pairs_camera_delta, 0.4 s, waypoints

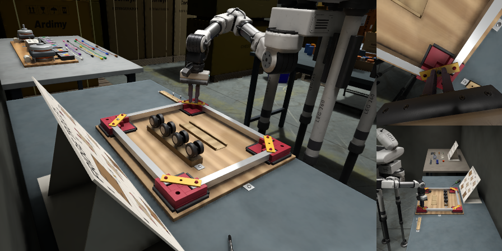R 22 -106 1047, -4 89 45, -98 -13 17, 13. Base. Camera 420, 5 -89 -45

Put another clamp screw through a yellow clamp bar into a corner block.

position x=-1 y=-6 z=-2 rotation rx=+0.1 ry=-1.4 rz=-0.6 grip=+10 | base forward=+0 left=+0 turn_left=+0.0
